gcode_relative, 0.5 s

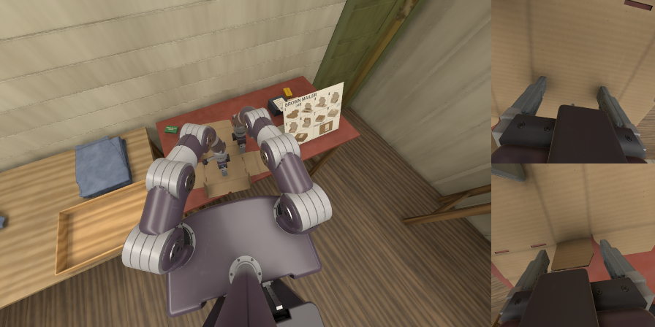R 564 -124 49, 0 0 -100, 100 0 0, 94. L 457 9 15, 0 0 -100, -100 0 0, 93. Base. Camera 0 -15 906, 45 -11 -89, -24 -97 0

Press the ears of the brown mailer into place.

T1 G91 G1 X-21.4 Y0.6 Z14.4 A0.0 B-0.1 C0.5 S94.0
T2 G91 G1 X0.3 Y0.1 Z-0.2 A0.0 B0.0 C0.0 S94.0
